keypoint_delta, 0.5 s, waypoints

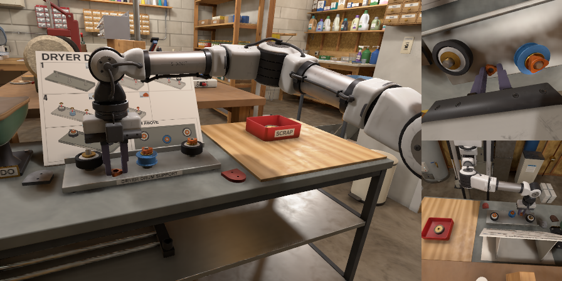R -199 272 535, 0 100 0, 91 0 41, 23. Base. Camera 1105, 2 35 94, 100 -4 0

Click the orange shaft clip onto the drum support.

R494458502521500510479500491 B500500500
